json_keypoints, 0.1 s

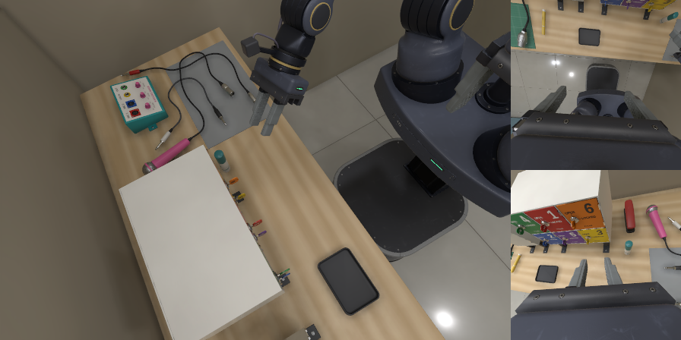R 521 -167 1037, 63 27 -73, 15 -96 -22, 32. L 367 123 1264, 0 0 -100, 0 -100 0, 110. Camera 637 148 1563, -10 -40 -91, -87 47 -11
{"right": {"points": [445.7, -199.5, 1124.7, 516.9, -142.3, 1042.8, 524.9, -192.0, 1031.2]}, "left": {"points": [366.9, 123.4, 1384.5, 366.7, 58.4, 1264.5, 366.6, 188.4, 1264.4]}}

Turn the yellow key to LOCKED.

{"right": {"points": [451.6, -181.5, 1084.8, 535.2, -125.4, 1014.7, 543.1, -175.2, 1003.3]}, "left": {"points": [367.2, 127.4, 1387.9, 367.1, 62.5, 1267.9, 367.0, 192.5, 1267.9]}}
